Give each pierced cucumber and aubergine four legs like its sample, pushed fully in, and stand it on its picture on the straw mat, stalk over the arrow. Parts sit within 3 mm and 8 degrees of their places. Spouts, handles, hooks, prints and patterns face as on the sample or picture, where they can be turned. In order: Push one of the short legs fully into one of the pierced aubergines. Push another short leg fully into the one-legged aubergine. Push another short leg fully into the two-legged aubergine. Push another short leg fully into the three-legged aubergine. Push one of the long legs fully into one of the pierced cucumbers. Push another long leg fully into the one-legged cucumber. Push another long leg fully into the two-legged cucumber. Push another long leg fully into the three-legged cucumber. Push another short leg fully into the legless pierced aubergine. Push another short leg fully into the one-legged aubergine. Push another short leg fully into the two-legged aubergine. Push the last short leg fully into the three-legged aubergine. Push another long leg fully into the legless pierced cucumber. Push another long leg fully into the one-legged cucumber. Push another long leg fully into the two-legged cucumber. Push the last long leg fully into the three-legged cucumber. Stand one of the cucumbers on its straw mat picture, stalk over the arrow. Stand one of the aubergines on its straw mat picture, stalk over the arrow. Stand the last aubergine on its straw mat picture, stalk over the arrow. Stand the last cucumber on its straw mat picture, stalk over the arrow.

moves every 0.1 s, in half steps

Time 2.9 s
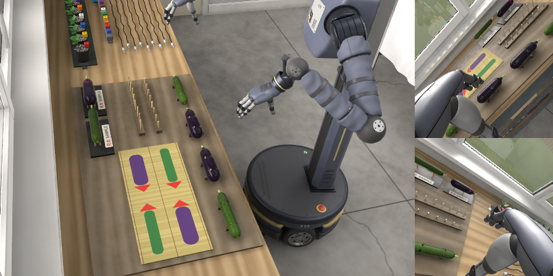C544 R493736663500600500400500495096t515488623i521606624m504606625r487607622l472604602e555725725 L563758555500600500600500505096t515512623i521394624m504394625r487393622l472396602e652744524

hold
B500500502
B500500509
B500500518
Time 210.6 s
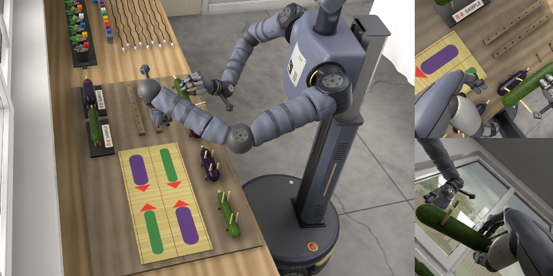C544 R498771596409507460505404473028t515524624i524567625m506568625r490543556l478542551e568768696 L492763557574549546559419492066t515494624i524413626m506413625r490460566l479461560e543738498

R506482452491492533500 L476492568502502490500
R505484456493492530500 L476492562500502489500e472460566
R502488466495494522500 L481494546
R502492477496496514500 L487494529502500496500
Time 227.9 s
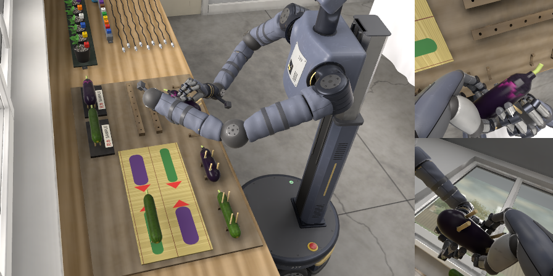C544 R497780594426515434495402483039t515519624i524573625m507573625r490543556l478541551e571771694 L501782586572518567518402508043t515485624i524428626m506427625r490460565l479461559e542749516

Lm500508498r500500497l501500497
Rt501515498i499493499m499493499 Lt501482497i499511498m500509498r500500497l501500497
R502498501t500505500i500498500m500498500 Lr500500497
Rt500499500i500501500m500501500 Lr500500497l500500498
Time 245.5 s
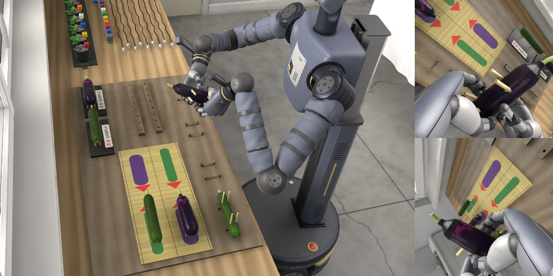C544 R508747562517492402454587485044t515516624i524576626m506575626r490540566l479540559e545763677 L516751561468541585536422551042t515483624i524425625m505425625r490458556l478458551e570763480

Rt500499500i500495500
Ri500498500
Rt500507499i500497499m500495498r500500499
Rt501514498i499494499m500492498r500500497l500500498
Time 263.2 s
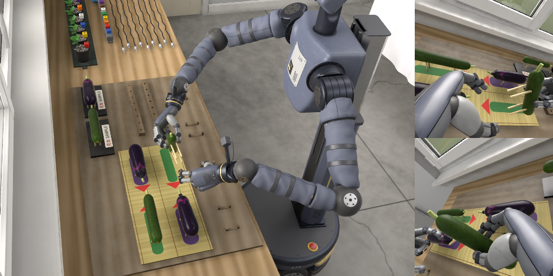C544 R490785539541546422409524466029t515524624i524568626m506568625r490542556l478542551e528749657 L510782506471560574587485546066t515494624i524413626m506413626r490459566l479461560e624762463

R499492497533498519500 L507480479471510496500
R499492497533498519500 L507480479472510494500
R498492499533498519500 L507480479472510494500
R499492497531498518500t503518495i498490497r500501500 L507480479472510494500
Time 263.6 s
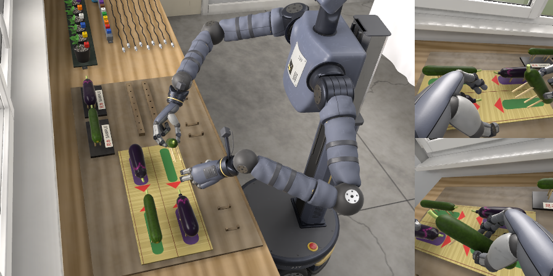C544 R489785539534569436406518470029t515523624i524568626m506568625r490542556l478542551e524740653 L512778500479576561590491542066t515494624i524413626m506413626r490459566l479461560e621754457

R499494497531498518500 L509480480470510493500
R500492496533498519500 L509480480470510493500
R499494497533498519500 L507480479472510494500
R500494496533498519500e488458457 L507480479474510495500
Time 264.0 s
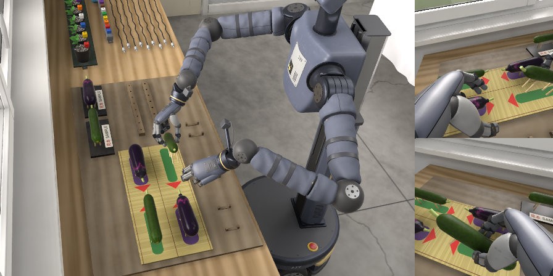C544 R489784539523587456405511472029t516523624i523568625m506568625r490543556l478542551e521733646 L514775495487589544593495537066t515494624i524413626m506413626r490459566l479461560e617746453

R500496496533498519500 L509482480471510496500
R499494497533498519500 L509482480471510496500
R501496498534498517500 L507482479472510494500
R500496496531498518500 L507482479472510494500
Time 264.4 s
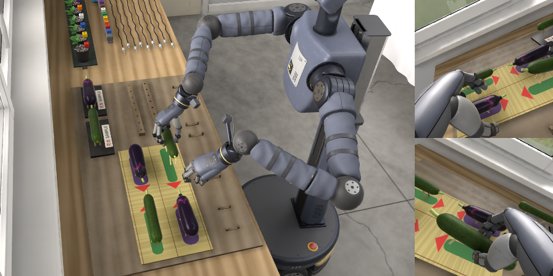C544 R488784540510597479404504473029t516523624i523568625m506568625r490543556l478542551e520725636 L516771490494597525595498531066t515494624i524413626m506413626r490459566l479461560e615740451

R500500496531498518500 L509482480472510494500
R501512498527498514500 L508482482472508494500
R501526498517500510500e505498465 L507484484476508496500
R500540500510500507500e505512478 L505490489482506496500
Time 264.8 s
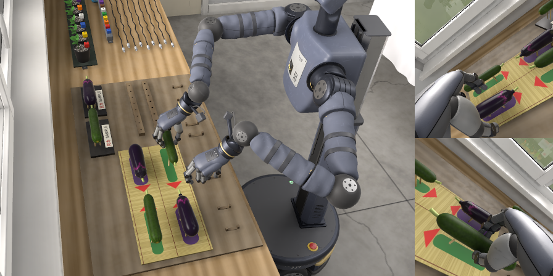C544 R488787540499600498404499472029t516523624i523568625m506568625r490543556l478542551e521723627 L518768485499600506597500525066t515494624i524413626m506413626r490459566l479461560e612738451

R500546500e505522489 L503494493488504497500
R502542501e503522493
R500526500e503514499
R502512501e501506498
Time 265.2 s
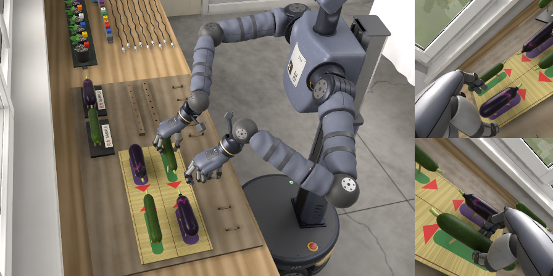C544 R487795540498600500404498472029t516523624i523568625m506568625r490543556l478542551e521727625 L518767483500600500597500523066t515494624i524413626m506413626r490459566l479461560e611737451

R502502501t501518496 L502498501
hold
hold
R498502499497498497500
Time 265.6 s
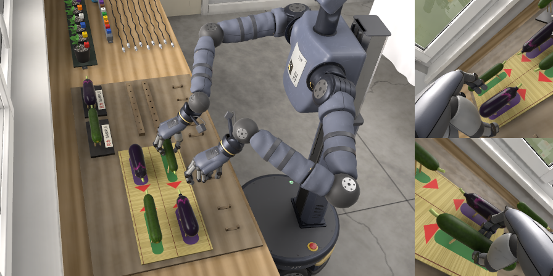C544 R488796540498600500404498472029t516523625i523567625m506567625r490543556l478542551e521727625 L519767483500600500597500523066t515494624i524413626m506413626r490459566l479461560e611737451

R496506498495496496500
R497510501495496496500
R497512501497496497500
R500510500499498497500t500519495m500493498
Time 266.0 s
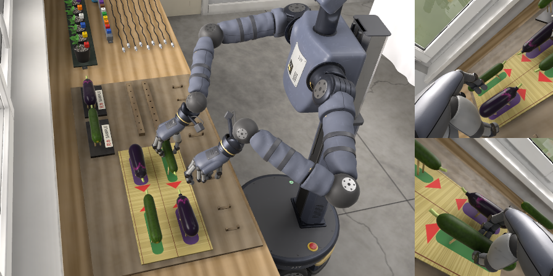C544 R487798539501600497405500469029t516523625i523567625m506567625r490543556l478542551e521729627 L518767483500600501597500523066t515494624i524413626m506413626r490459566l479461560e611737451

R503506499
hold
hold
R502500501
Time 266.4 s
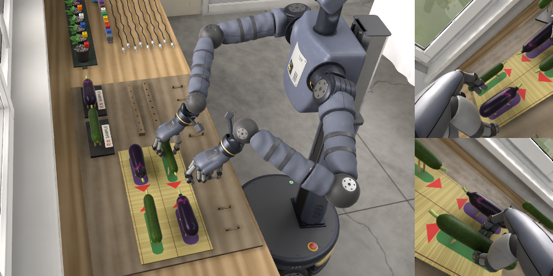C544 R487799539502600497405501469029t515523624i523567625m506568625r490543556l478542551e522729626 L519767483500600500597500523066t515494624i524413626m506413626r490459566l479461560e611737451

R502496501
R502496501
R503498499
R503502499
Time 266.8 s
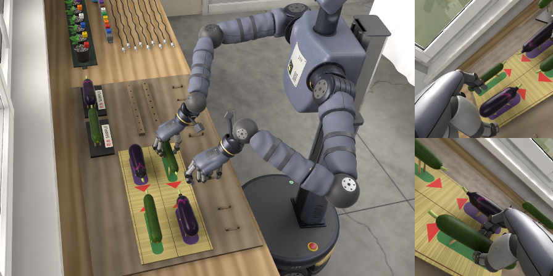C544 R487798539502600497405501469029t515523624i523567625m506568625r490543556l478542551e522729627 L518767483500600501597500523066t515494624i524413626m506413626r490459566l479461560e611737451

R503504499
R502504501
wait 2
R500506500t501509498i500495499m500496499
Rt500499500i500499500m500499500
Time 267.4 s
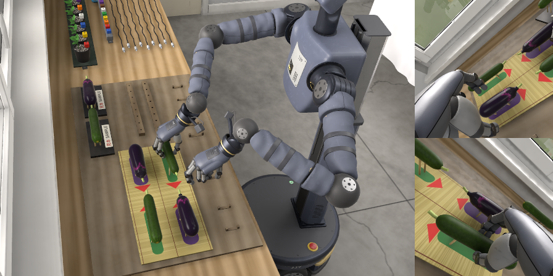C544 R487799539502600497405500469030t515522624i524567625m506568625r490543556l478542551e522729626 L519767483500600500597500523066t515494624i524413626m506413626r490459566l479461560e611737451

R502506501t500499500i500502500m500502500
Rt500498500i500503500m500503500
Rt500497500i500504500m500504500
R500496500t500493500i500508500m500508500r500499502l500499501
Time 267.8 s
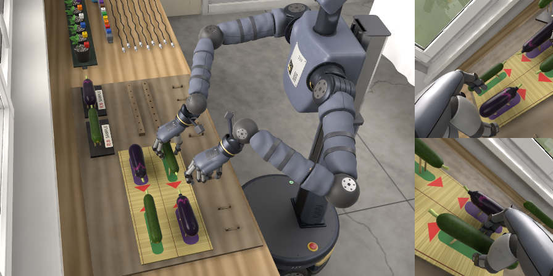C544 R488800539502600497405501469037t514519624i524571625m506572625r490543556l478542551e522730626 L518767483500600501597500523066t515494624i524413626m506413626r490459566l479461560e611737451

R500490500t500486500i500516500m500515500r500500504l500500503
R499484502i500514500m500514500r500499505l500499503
R499474502r500499503l501498506
R499462502i500503500r500497504
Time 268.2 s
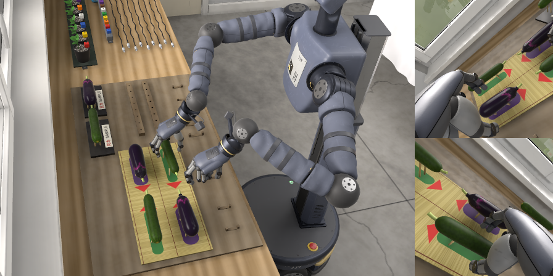C544 R488795539502600497405501469064t514507624i524586625m506586625r490542561l478540556e521728627 L519767483500600501597500523066t515494624i524413626m506413626r490459566l479461560e611737451

R499444502t501499500r500498504l500500503e494462508
R499432502i500501500l500500502
R498426504r500500502
R498428504r500500502
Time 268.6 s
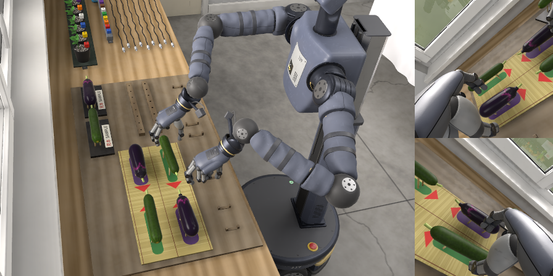C544 R487780540502600497405501469066t515506624i524587626m506587625r490540565l478539559e520720629 L519767483500600501597500523066t515494624i524413626m506413626r490459566l479461560e611737451

R499444502
R500464500l501500501
R499482502
hold
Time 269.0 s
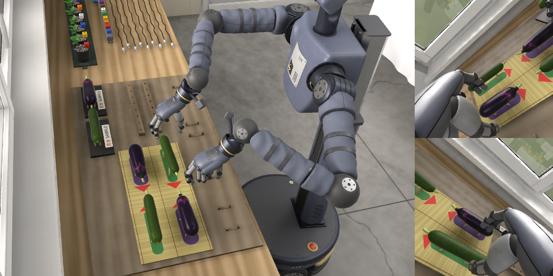C544 R487774540502600497405501469066t515506624i524587626m506587625r490540566l479539560e520716630 L519767483500600501597500523066t515494624i524413626m506413626r490459566l479461560e611737451

R500500500
hold
hold
hold
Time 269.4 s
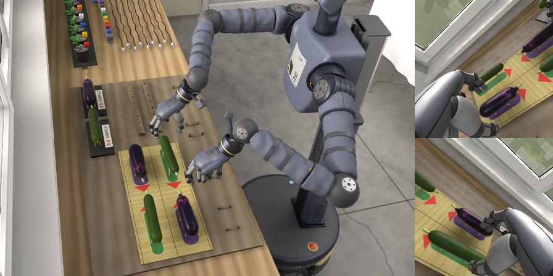C544 R487774540502600497405501469066t515506624i524587626m506587625r490540566l479539560e520716630 L519767483500600501597500523066t515494624i524413626m506413626r490459566l479461560e611737451

hold
hold
hold
hold
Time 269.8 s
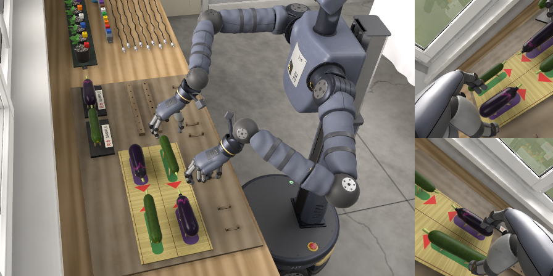C544 R487774540502600497405501469066t515506624i524587626m506587625r490540566l479539560e520716630 L519767483500600501597500523066t515494624i524413626m506413626r490459566l479461560e611737451

done
